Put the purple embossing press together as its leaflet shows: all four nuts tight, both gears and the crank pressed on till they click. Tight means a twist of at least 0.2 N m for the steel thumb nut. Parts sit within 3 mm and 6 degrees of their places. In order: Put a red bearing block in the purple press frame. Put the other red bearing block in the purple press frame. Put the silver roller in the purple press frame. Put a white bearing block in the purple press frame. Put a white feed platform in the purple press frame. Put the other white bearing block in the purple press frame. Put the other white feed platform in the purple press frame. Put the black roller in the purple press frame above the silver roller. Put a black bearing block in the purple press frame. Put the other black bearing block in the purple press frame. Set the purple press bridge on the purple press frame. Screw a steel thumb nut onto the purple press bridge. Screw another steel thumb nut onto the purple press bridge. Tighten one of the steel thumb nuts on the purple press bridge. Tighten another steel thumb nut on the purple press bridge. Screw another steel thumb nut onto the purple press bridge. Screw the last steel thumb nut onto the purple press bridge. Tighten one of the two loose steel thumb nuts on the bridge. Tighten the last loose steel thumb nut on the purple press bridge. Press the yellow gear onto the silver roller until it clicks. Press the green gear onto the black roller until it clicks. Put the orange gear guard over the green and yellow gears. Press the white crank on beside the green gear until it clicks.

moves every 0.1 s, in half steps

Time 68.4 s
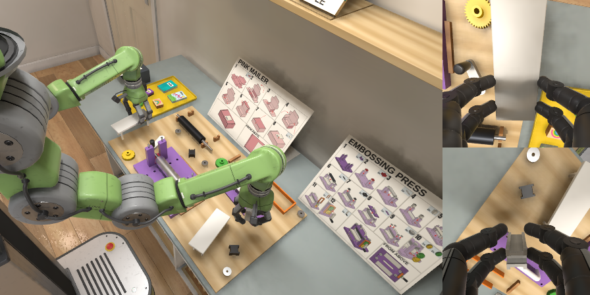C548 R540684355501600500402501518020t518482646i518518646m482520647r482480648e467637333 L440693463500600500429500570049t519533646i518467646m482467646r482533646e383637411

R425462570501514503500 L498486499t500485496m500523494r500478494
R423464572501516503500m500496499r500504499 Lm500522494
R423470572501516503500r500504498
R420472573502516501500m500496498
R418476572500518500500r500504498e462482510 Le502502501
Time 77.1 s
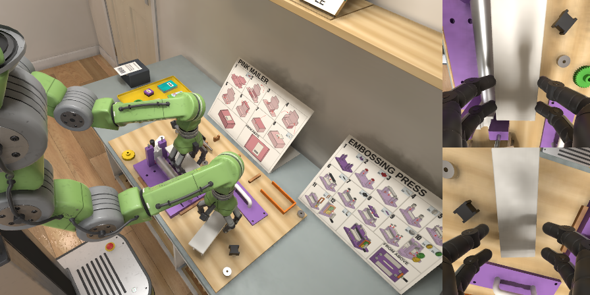C548 R519699358500600500418500557066t518459646i518541646m482541646r482459646e448645329 L493693405500600499579501562049t519533646i518467646m482468646r482533646e415635402

L496532500
hold
hold
hold
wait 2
R497498501 L497498501
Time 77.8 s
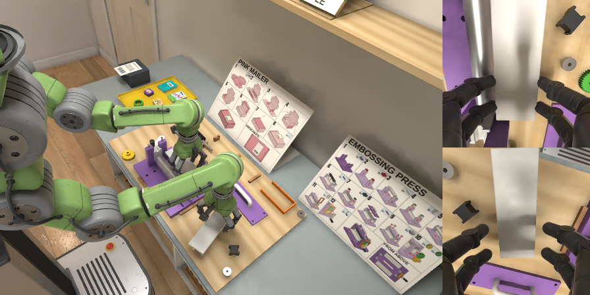C548 R519700358500600500418500557066t518459646i518541646m482541646r482459646e448646329 L492698405500600499578500562049t519533646i518467646m482468646r482533646e415636402

R497498503 L497498503
hold
hold
L496498499502500501500
hold
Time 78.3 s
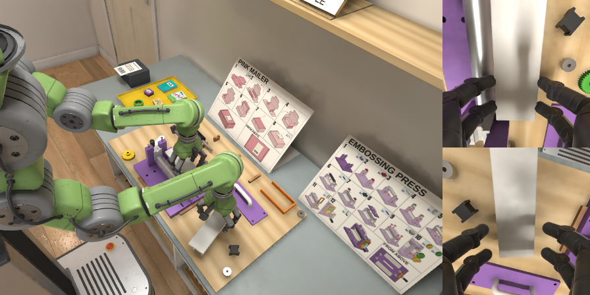C548 R519700358500600500418500557066t518459646i518541646m482541646r482459646e448646329 L492698406500600500578500562049t519533646i518467646m482468646r482533646e415636402

R496502499 L498500499
R496508499 L497504501504500501500
R497516501 L496510500
R497520501 L496514500
R498516499 L497512501
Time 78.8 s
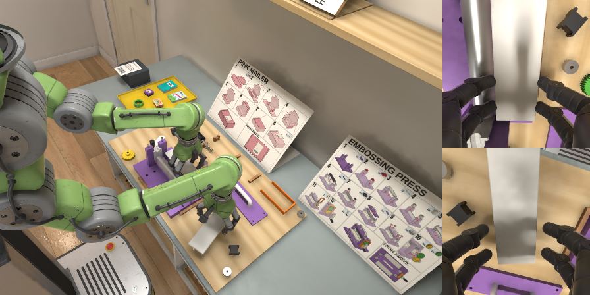C548 R519704358500600500418500557066t518459646i518541646m482541646r482459646e448646329 L492700406499600502578500562049t519533646i518467646m482468646r482533646e415636402

R498506499 L497506501
hold
hold
hold
R497500501t500505500i500495500m500495500r500505500 L498500499t500492498i500512497m500512497r500488498
R497504501 L498502499t500499500i500501500m500501500r500499500
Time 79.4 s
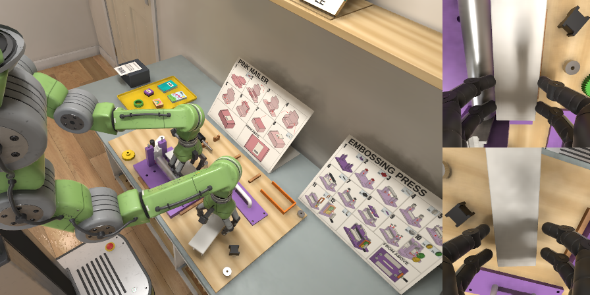C548 R519704358500600500418500557064t518460646i518540646m482540646r482460646e447646329 L492701406499600502578500562050t519533646i518467646m482467646r482533646e415636402

Rt500505500i500495500m500495500r500505500 Lt500501500i500499500m500499500r500501500
Rt500505500i500495500m500495500r500505500 L497500501t500501500i500499500m500499500r500501500
Rt500505500i500495500m500495500r500505500 Lt500502500i500498500m500498500r500501500
Ri500494499m500494499r500506499 Lt500502500i500498500m500497500r500502500
Rt500516496i500476494m500477494r500523494 Lt500506500i500493500m500493500r500506500
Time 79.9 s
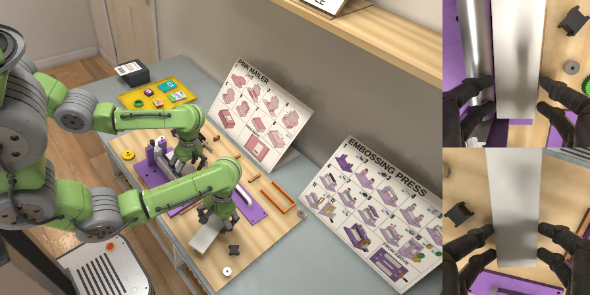C548 R519705358500600500418500557051t518466647i518534646m482534646r482466646e447647329 L492701406499600502578500562056t519536646i518465646m482465646r482536646e416636402

Rt500527491i500461485m500461485r500538486 Lt500505500i500492500m500492500
Rt500529490i500460484m500460484r500540484 Li500492500m500491501
Rt500525492i500464487m500465487r500536487 Li500492500m500491501
Rt500522494i500469490m500469490r500531490
Rt500518495i500473492m500473492r500526492 L492502497i500493501m500491501
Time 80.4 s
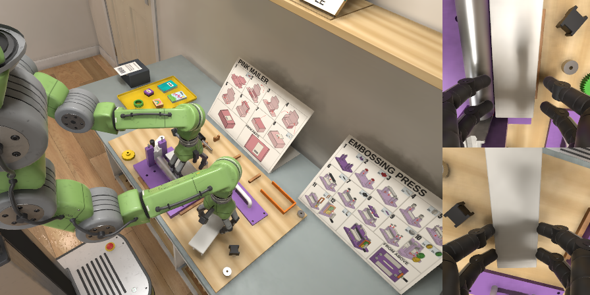C548 R519705358500600500418500557049t518468646i518532646m482532646r482468646e447647329 L493701406499600502578500562064t519541646i518460646m482461646r482541646e416636402

Rt500517496i500475493m500475493r500524493 L492500497i500493501
R498480499500502500500t500516496i500476494m500477494r500523494 L492500497m500491501
R500452500500506500500i500477494 Li500493501m500491501
R507424505500516500500t500516496 L492496497
R519406511500528500500 L492486497
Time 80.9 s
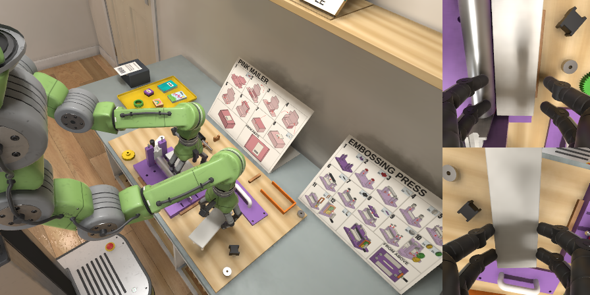C548 R520694359500600500423500563049t518467646i518533646m482533646r482467646e449645330 L492699406499600502578500562069t519541646i518456647m482457647r482541646e416636402

R527402520500540500500 L496478500
R525412530499548502500 L499470504i500502499m500498499
R515424542499554502500 L503468514i500505499m500504499
R500436547499556502500e525462524 L506470525m500506499e507494505
R479448550499554502500t500515496m500478494r500522494e510476512 L506474541503498499500i500503500m500505500e512490513
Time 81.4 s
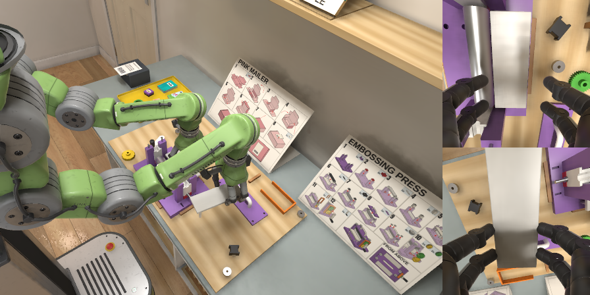C548 R524673368500600500460500591049t518467646i518533646m482533646r482467646e458636335 L493692410500600502578499562067t519541646i518458646m482457646r482541646e416635403

R462454550500554500500 L507480551
R447460551500556500500 L504488559501500498500
R432464552499556502500t500516496m500477494 L501494560501502496500
R419470551499554502500 L499500561
R410474548500554500500 L498502563
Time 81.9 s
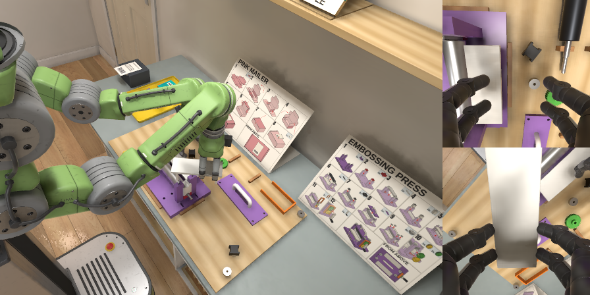C548 R508664382500600499510501600049t518467646i518533646m482532646r482467646e452630338 L495691426501600503578497562066t519541646i518459646m482459647r482541646e418633409

R403480543502554501500 L496504563
R398486539501554503500 L496506563501500498500
R397492532501554503500e457478478 L494510562e503500514
R397500524499554502500e459488472 L494512562e504502525
R408518513500554500500e466506470 L493512559e504500525
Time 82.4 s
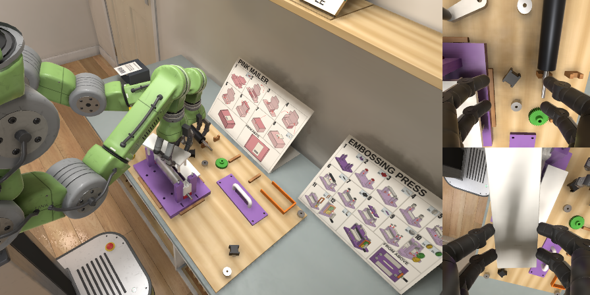C548 R481662391501600500557500582049t518467646i518533646m482532646r482467646e440625332 L494694442501600503578497562066t519541646i518459646m482459647r482541646e419633416

R425538502502554501500e472530471 L491514559e505494527
R449558494501546503500 L492514561
R476570495501528503500 L493516559498500499500
R492574497499512502500 L493516559
R498572499 L493518559500500500500
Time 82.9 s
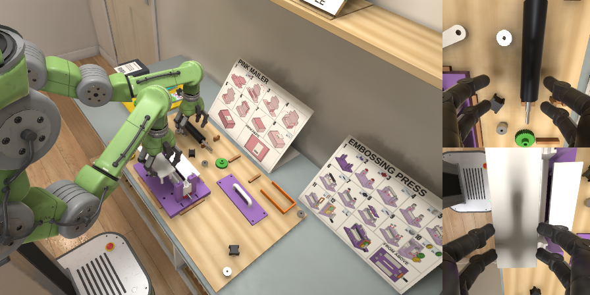C548 R473679390500600499578501563049t518467646i518533646m482533646r482467646e436637327 L492698459501600501578498562066t519541646i518459646m482459647r482541646e422630424

R498568499 L491518552499500502500
R496566499503500499500 L494518547
R497562497 L495518537500498500500
R499558497 L496518522500498500500
R499542497502500501500 L498514512500500500500
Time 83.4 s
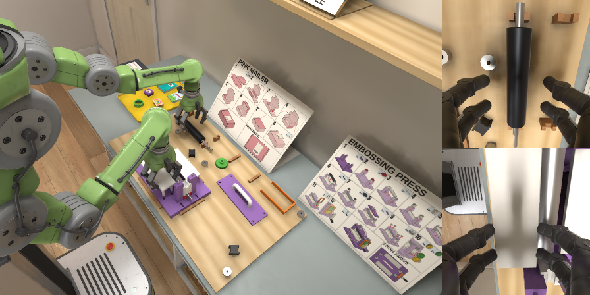C548 R473696390500600499578500563049t518467646i518533646m482532646r482467646e434645325 L491704469500600500578500562066t519541646i518459646m482459647r482541646e425626431

R499518497
L498498499500500500500
hold
hold
hold
hold
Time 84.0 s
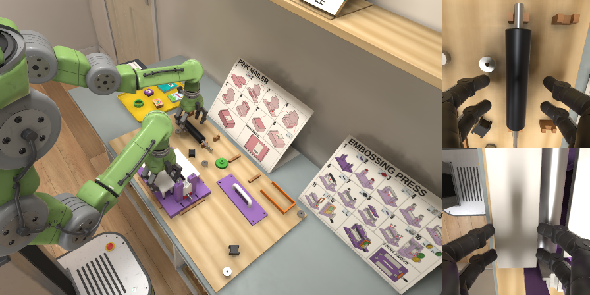C548 R473697390500600500578500563049t518467646i518533646m482532646r482467646e434646324 L491704469500600500578500562066t519541646i518459646m482459647r482541646e426625431

hold
R499500497 L499498497
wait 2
R498498499
Lt500497500i500503500m500503500r500497500
R500504500 Lt500492500i500508500m500508500r500491500
R500510500502500501500 L498502499t500495500i500504500m500504500r500496500
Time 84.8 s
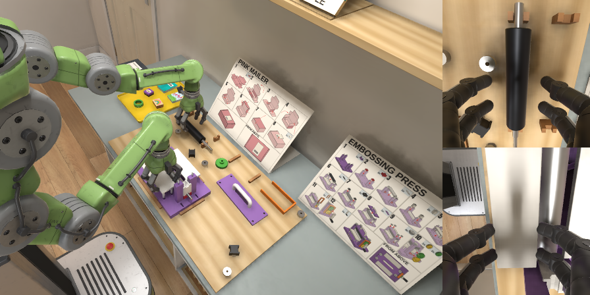C548 R473698390500600500578500563049t518467646i518533646m482532646r482467646e434646324 L491704469500600500578500562060t519537646i518462646m482462647r482538646e426625431

R498514499 L498520499t500490499i500515498m500515498r500485498
R499512497 L498536499t500498500i500502500m500502500r500498500
R499508497 L499536497t500496500i500504500m500504500r500496500
L499526497t500488498i500516497m500517496r500484497
L498512499t500499500i500501500m500502500r500499500
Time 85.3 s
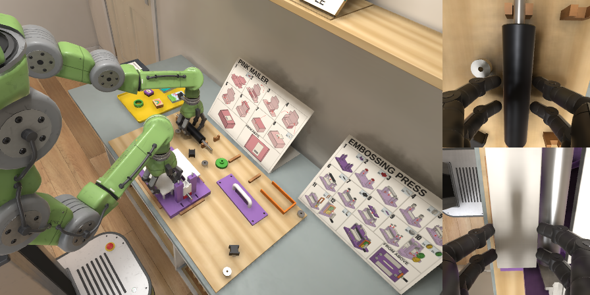C548 R473701390499600501578500563049t518467646i518533646m482532646r482467646e434646324 L491712469499600500578501562033t519525645i518476645m482477645r482524645e428623433

L498502499t500493499i500510498m500510498r500491499
Lt500505502i500494502m500494502r500505502
Lt500503501m500494502r500505502
R498500499t500512497i500483496m500483496r500517496 Lt500496499i500506499m500506499r500494499
R498502499t500504499i500494499m500494499r500506499 L498500499t500479493i500530489m500530489r500471489
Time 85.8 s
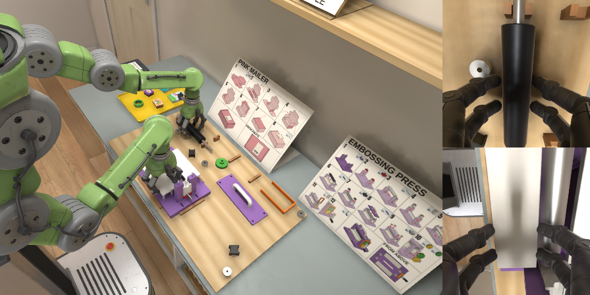C548 R473701390500600501578500563050t518467646i518533646m482533646r482467646e434646323 L492713469500600500578500562032t519524646i518476646m482476646r482524646e429623433

R498504499t500499500i500501500m500501500r500499500 L498502499t500467485i500545476m500546475r500455476
Rt500499500i500501500m500501500r500499500 Lt500467482i500546471m500547471r500453471
Rt500499500i500501500m500501500r500499500 Lt500468483r500455472
Rt500498500i500502500m500502500r500498500 Li500546472m500546472
Rt500495500i500506500m500506500r500495500 Lr500455473
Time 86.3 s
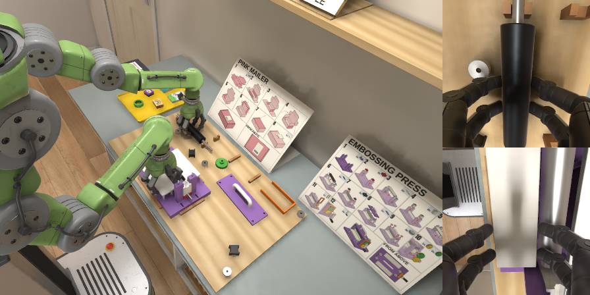C548 R473701390500600501578500562054t518464646i518534646m482534646r482464646e434647323 L492713469500600500578500562028t519522645i518478645m482478645r482522645e429622433

Rt500494500i500508500m500508500r500494500
Rt500496500i500509500m500509500
Ri500509500m500509500r500498500
Rm500508501
Ri500508500m500508501
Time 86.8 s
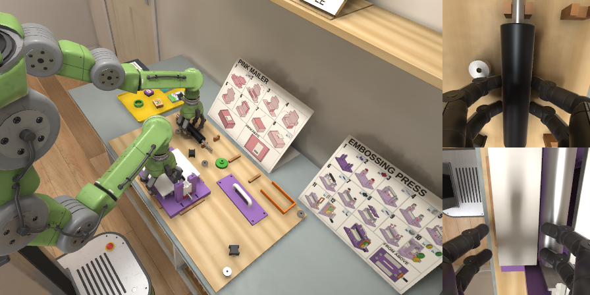C548 R472701390500600501578500562064t518459646i518539646m482539646r482459646e434647323 L492713469500600500578500562028t519522645i518478645m482478645r482522645e429622433

Ri500508501m500508501
hold
Ri500508501m500509501
hold
Ri500509501m500509501
R504498501t500503500i500500501m500500501r500504500
R504472501t500509501i500492501m500492501r500509501
R506444502499498502500t500512500i500488500m500488500r500512500 L498494499
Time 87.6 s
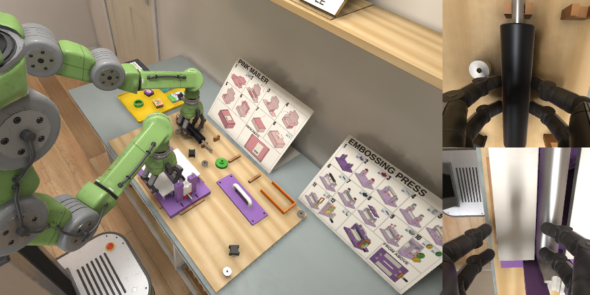C548 R473697390500600501578499563055t518465647i518536647m482536647r482465647e434646324 L491713469500600500578500562028t519522645i518478645m482478645r482522645e429622433

R512420502499492502500t500511500i500488499m500488499r500511500e512468519 L499472497e498504499
R526410503499488502500t500506499i500491498m500491498r500509499 L498446495e480520486
R550416503499480504500t500518495i500475492m500475492r500526492 L497422484
R570436500498474506500t500504499i500495499m500495499r500505499 L492416469
R589464490498468506500t500496501i500505502m500506502r500494502 L493412455
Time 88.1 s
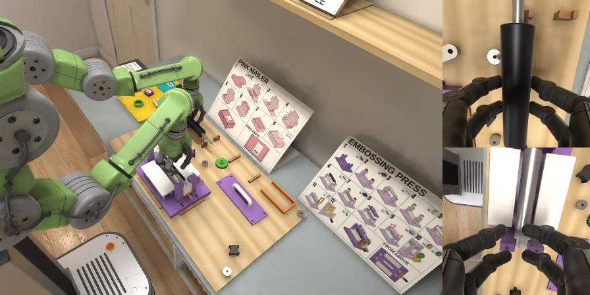C548 R486678391496600500566502575021t518480644i518517644m482517644r482484644e440637332 L491697465500600500578500562028t519522645i518478645m482478645r482522645e423628429

R595490473500464506500m500512504 L490424439500500500500
R592508453502460507500r500493502 L488434428
R581516436502460507500 L482442421
R569520423502464507500 L477450419499500502500
R557520414504466506500 L471456417
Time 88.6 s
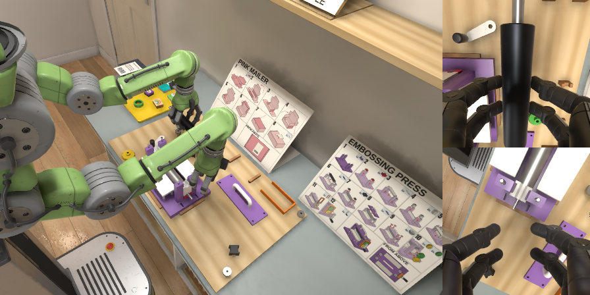C548 R508681376488599499537505593036t518473646i518526646m482526646r482474647e451631335 L486683445501600501578499562028t519522645i518478645m482478645r482522645e416634418

R552520410505470504500 L467462415499500502500
R548520409502472505500 L465466415
R548522409502474505500 L465470415
R548528411503476503500 L468476414
R546538417503478503500 L475484412
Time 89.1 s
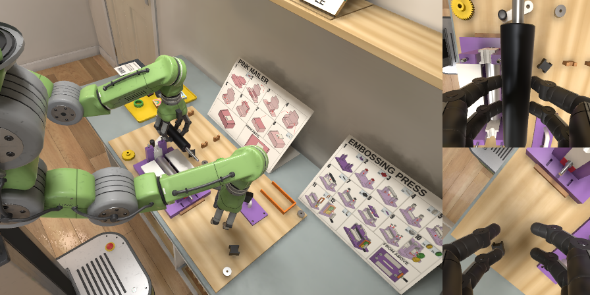C548 R522688352482598500513502599036t518473646i518526646m482526647r482474647e458630331 L478676423500600502578499562028t519522645i518478645m482478645r482522645e406635408

R542550422503478503500 L482494410497500501500
R534568438503482503500e536504490 L491512416
R525578456502486501500 L498530429
R515572476500492500500 L502540454
R505558491501496498500 L501536479
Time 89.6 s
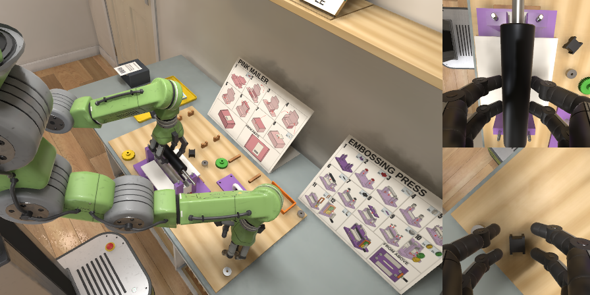C548 R530705339478598500500500600036t518473646i518526646m482526647r482474647e467632328 L477682405499600501578500562028t519522645i518478645m482478645r482522645e402637402

R498532499 L498520495
L496502499
hold
hold
L498496499498500499500
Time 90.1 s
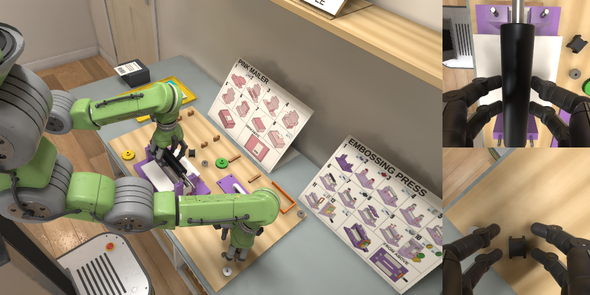C548 R529708339479598500499500600036t518473646i518526646m482526647r482474647e467634328 L477684404500600501578500563028t519522645i518478645m482478645r482522645e402639401

hold
R499502502500498500500 L497508501
R497508503 L497524501502502501500
R497514503 L497526501
R497520501 L497516501
